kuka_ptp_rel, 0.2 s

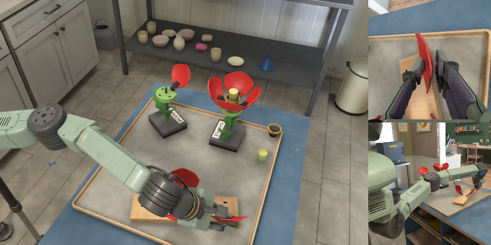R joints -23 101 96 46 113 75 -25, 1030 97 73, 49 39 -78, 8 -91 -41, 20. Torso joints 609. Base. Camera 1080 -327 816, -25 67 -70, 94 35 0

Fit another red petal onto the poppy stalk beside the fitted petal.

GRIP(7.1)
